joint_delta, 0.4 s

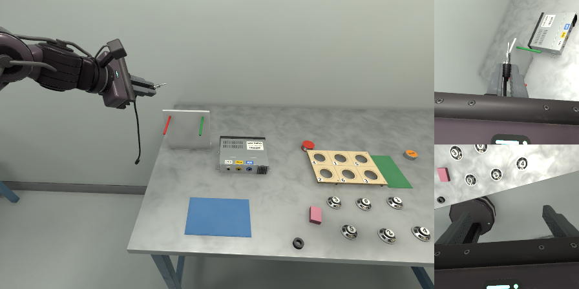R joints -33 138 21 77 -77 43 105, 511 -450 316, 0 0 -100, 0 -100 0, 110. L joints 55 75 -29 109 -62 -3 47, 595 299 365, 74 -36 -56, -67 -46 -59, 11. Torso joints 781. Camera 136 18 647, 71 16 -68, 22 -98 0

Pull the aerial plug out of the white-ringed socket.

L549442465373497511289489
